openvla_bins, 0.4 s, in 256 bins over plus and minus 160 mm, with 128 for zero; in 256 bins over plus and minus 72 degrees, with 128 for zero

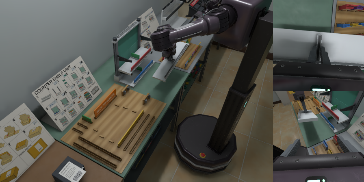R 438 -489 1707, -66 75 -1, -62 -54 57, 110. L 238 -228 1575, 21 46 86, 55 -79 28, 12. Base. Camera 1137, 0 -72 -69

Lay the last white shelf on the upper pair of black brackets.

128 128 128 128 128 128 255 97 47 107 140 144 122 0 128 128 128
